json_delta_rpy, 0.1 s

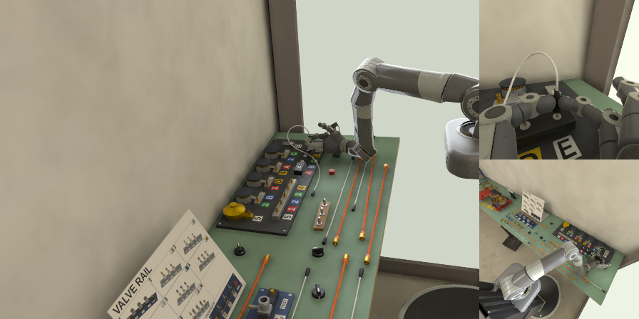R 704 -397 70, 91 -41 -3, -41 -91 -2, 3, tips 0 -18 158, 30 95 176, 0 9 161, -30 95 176. Base. Camera 273 1548 1019, 33 -82 -46, -94 -32 -12

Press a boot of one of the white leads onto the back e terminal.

{"arm": {"position": {"x": 0.3, "y": 0.5, "z": -1.7}, "grip": 0.00}}
